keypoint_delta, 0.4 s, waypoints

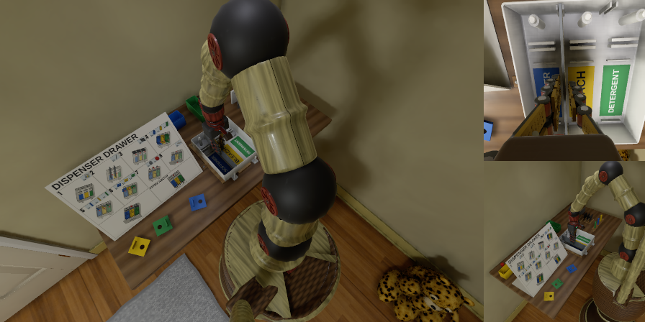R -96 798 511, 1 100 -1, 75 0 66, 12. Base. Camera 857, 0 87 49, 100 0 0

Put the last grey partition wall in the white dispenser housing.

R501475502498499498505499504 B500500500
